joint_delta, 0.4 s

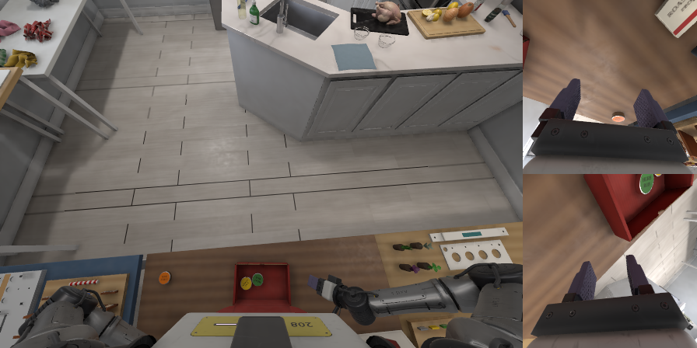R joints 27 62 -123 124 -33 -38 -33, 67 -218 161, 17 47 -87, 30 81 50, 49. L joints 5 48 -124 113 -25 -76 -26, -100 264 107, 10 7 -99, -52 85 1, 85. Torso joints 632. Base. Head 0 69. Camera 216 0 955, 36 0 -93, 0 -100 0

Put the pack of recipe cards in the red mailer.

R499499501498499500501500 L348464508366368516426500 B500500500
